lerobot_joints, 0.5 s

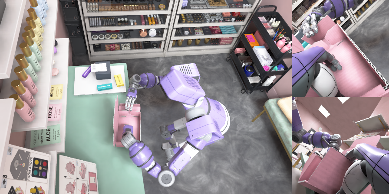R joints 29 34 8 117 115 -63 -65, 429 -132 878, 28 75 -60, 21 57 80, 91, tips 15 -6 124, 21 100 126, 4 99 125, -13 100 122. L joints 85 36 -49 105 88 -82 -45, 469 50 837, 7 -3 -100, 17 99 -1, 73, tips 15 -2 124, 21 -87 126, 4 -94 125, -12 -95 122. Torso joints 320. Base. Camera 566 588 2180, -17 -51 -84, -98 18 8
{"right_j1.pos": 29.0, "right_j2.pos": 33.8, "right_j3.pos": 7.8, "right_j4.pos": 117.0, "right_j5.pos": 114.9, "right_j6.pos": -62.6, "right_j7.pos": -65.3, "right_grip.pos": 94, "right_thumb_x.pos": 15.2, "right_thumb_y.pos": -6.0, "right_thumb_z.pos": 124.2, "right_index_x.pos": 20.7, "right_index_y.pos": 99.6, "right_index_z.pos": 125.7, "right_middle_x.pos": 3.8, "right_middle_y.pos": 99.5, "right_middle_z.pos": 125.3, "right_ring_x.pos": -12.6, "right_ring_y.pos": 99.8, "right_ring_z.pos": 121.7, "left_j1.pos": 85.4, "left_j2.pos": 35.8, "left_j3.pos": -48.7, "left_j4.pos": 105.5, "left_j5.pos": 87.6, "left_j6.pos": -82.3, "left_j7.pos": -44.8, "left_grip.pos": 76, "left_thumb_x.pos": 14.8, "left_thumb_y.pos": -2.1, "left_thumb_z.pos": 124.5, "left_index_x.pos": 20.5, "left_index_y.pos": -87.4, "left_index_z.pos": 125.9, "left_middle_x.pos": 3.8, "left_middle_y.pos": -93.6, "left_middle_z.pos": 125.4, "left_ring_x.pos": -12.1, "left_ring_y.pos": -94.9, "left_ring_z.pos": 121.6, "t1.pos": 320.0, "forward.pos": 0.0, "left.pos": 0.0, "turn_left.pos": 0.0}

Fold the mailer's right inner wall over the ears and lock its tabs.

{"right_j1.pos": 29.9, "right_j2.pos": 34.0, "right_j3.pos": 7.3, "right_j4.pos": 117.2, "right_j5.pos": 114.9, "right_j6.pos": -62.4, "right_j7.pos": -64.1, "right_grip.pos": 94, "right_thumb_x.pos": 15.2, "right_thumb_y.pos": -6.0, "right_thumb_z.pos": 124.2, "right_index_x.pos": 20.7, "right_index_y.pos": 99.6, "right_index_z.pos": 125.7, "right_middle_x.pos": 3.9, "right_middle_y.pos": 99.7, "right_middle_z.pos": 125.3, "right_ring_x.pos": -12.6, "right_ring_y.pos": 99.9, "right_ring_z.pos": 121.7, "left_j1.pos": 84.9, "left_j2.pos": 35.6, "left_j3.pos": -49.6, "left_j4.pos": 105.2, "left_j5.pos": 86.5, "left_j6.pos": -82.2, "left_j7.pos": -45.0, "left_grip.pos": 81, "left_thumb_x.pos": 15.2, "left_thumb_y.pos": -0.5, "left_thumb_z.pos": 124.4, "left_index_x.pos": 20.6, "left_index_y.pos": -92.4, "left_index_z.pos": 125.4, "left_middle_x.pos": 3.8, "left_middle_y.pos": -93.1, "left_middle_z.pos": 124.7, "left_ring_x.pos": -12.2, "left_ring_y.pos": -94.8, "left_ring_z.pos": 121.6, "t1.pos": 319.6, "forward.pos": 0.0, "left.pos": 0.0, "turn_left.pos": 0.0}
